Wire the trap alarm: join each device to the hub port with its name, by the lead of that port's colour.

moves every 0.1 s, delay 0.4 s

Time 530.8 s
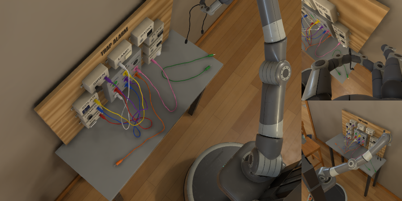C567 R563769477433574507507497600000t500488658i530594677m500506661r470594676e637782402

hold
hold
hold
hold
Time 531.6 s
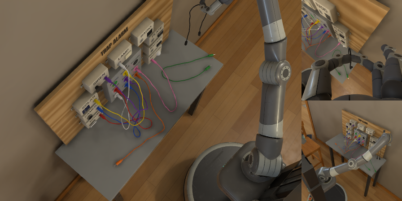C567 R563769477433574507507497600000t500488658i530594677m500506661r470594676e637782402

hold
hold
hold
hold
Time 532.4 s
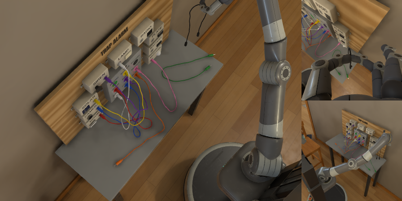C567 R563769477433574507507497600000t500488658i530594677m500506661r470594676e637782402

hold
hold
R501501500
R501501501
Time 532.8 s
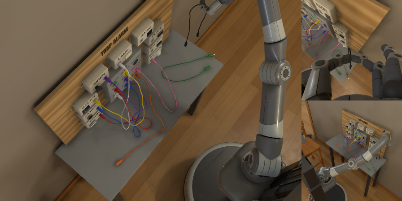C567 R563769477433574507507497600000t500488658i530594677m500506661r470594676e637782402

R500502502500501500500
R499503503500502500500
R500505504500503500500
R500506505500503500500
R501507506500504500500
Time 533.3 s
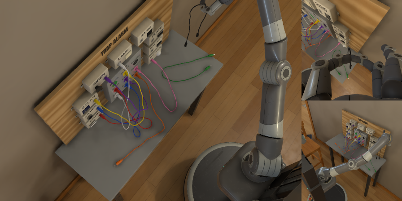C567 R563770477433574508508497600000t500488658i530594677m500506661r470594676e637782402

R501508507500504500500
R501510509500505500500
R500511510500506500500
R501511510501506500500
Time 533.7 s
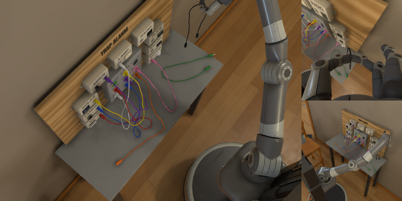C567 R563772479434574510511497599000t500488658i530594677m500506661r470594676e639784403

R501511509501506500500
R501511509500506500500
R500509508500505500500
R500507506500504500500
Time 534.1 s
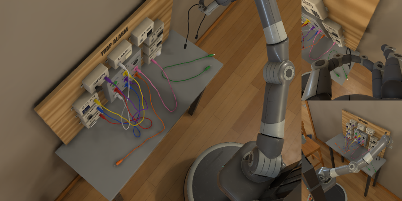C567 R563776483435574515519497598000t500488658i530594677m500506661r470594676e643787405

R500506505500503500500
R501505505500503500500
R500504503
R500503502500501500500
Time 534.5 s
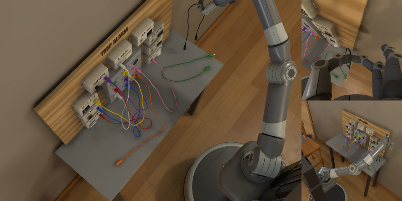C567 R563781487437574521527496596000t500488658i530594677m500506661r470594676e647790406

R500503502500501500500
R500507500
R500514498
R499521495e518517504
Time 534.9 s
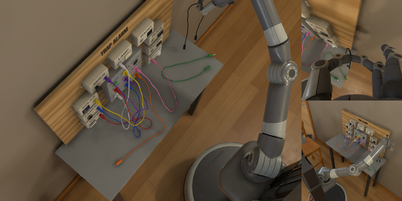C567 R563783489437574523531496595000t500488658i530594677m500506661r470594676e648791406

R497524491e521520504
R495524486
R493523482
R493523481m500491495
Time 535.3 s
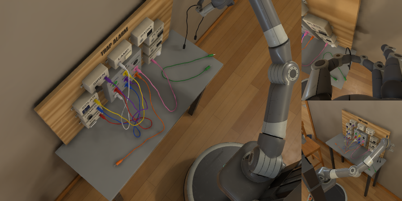C567 R563787489438575524532496595000t500488658i530594677m500506661r470594676e651793407

R493523480t500506497m500490494
R494522478t500505497m500491495
R495519476m500492495
R496517475500499500500m500490494
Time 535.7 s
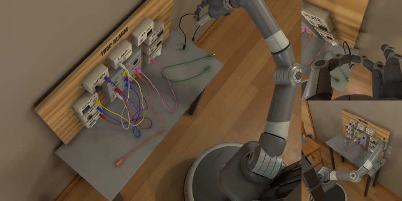C567 R561797484438574524532496595000t500488658i530594677m500506661r470594676e661801408

R497515474500498500500t500506496m500489493
R498515473499497500500t500505497m500490494e514512497
R499515472499497500500t500506496m500489493e513512497
R498515473t500505497m500490494e513510496
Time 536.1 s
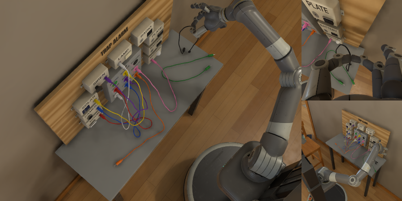C567 R559807474438574524532496595000t500488658i530594677m500506661r470594676e670806406

R497515473499498500500m500492495
R497516474
R498517475500498500500m500490494
R498518475500498500500m500492495
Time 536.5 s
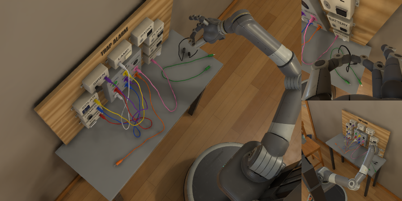C567 R558814462437574523529496595000t500488658i530594677m500506661r470594676e677811405

R498519475499498500500
R498520476499498500500
R498521477500498500500
R497522478500498500500e505514499
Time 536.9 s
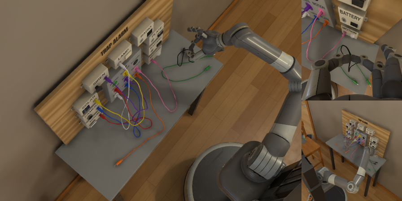C567 R557821451436574521527496596000t500488658i530594677m500506661r470594676e682815403

R497522478500498499500e504515500
R498523480499498500500e506514498
R498523480499498500500e507512497
R499525481e507513497
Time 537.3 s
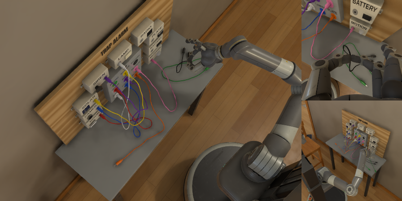C567 R556830440436574520525496597000t500488658i530594677m500506661r470594676e687819401

R498525482e505514498
R498526483e504514498
R498527484e504516498
R498525486
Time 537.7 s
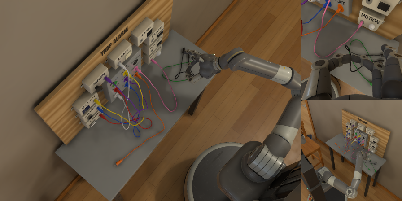C567 R555840431435574518523496597000t500488658i530594677m500506661r470594676e690825400

R499523488
R499519491
R499513494
R499507497
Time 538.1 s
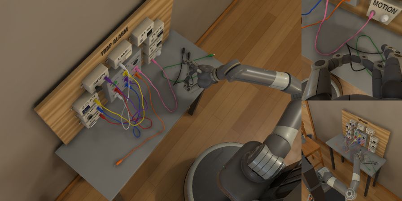C567 R554852423435574517522497597000t500488658i530594677m500506661r470594676e692832399

hold
hold
hold
Rt500504497i500501500
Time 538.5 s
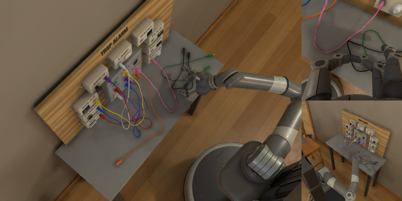C567 R554860419435574517522497597000t500488658i530594677m500506661r470594676e693836398

Rt500500498i500508496m500498496r500508496
Rt500493500i500517491m500508498r500517491
Rt500489500i500522486m500515499r500522487
Rt500489500i500520486m500515500r500522485
Rt500493500i500515489m500509501
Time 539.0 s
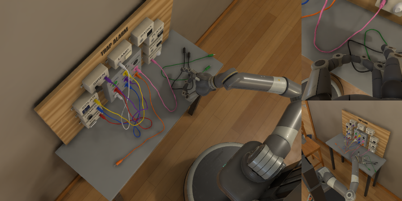C567 R554860419435574517522497597000t500488658i530594676m500506661r470595676e693836398

Rr500508493
Rm500501500
R500500499i500501499
Rr500503497
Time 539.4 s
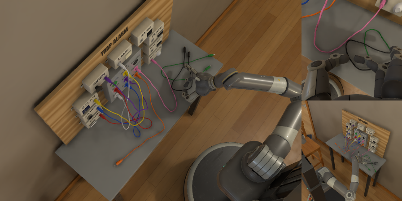C567 R554860419435574517522497597016t500479658i530616664m500518660r470617663e693836398

hold
hold
hold
hold
